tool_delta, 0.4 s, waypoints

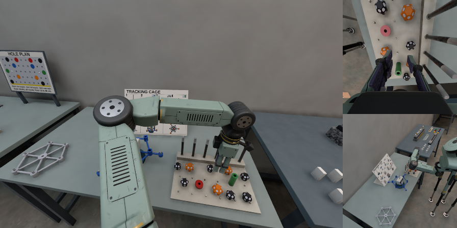R 198 464 327, -4 100 1, 23 0 97, 38. Base. Camera 581, 0 55 83, 100 0 0

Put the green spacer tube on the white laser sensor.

R423495514500495503500 B500500500
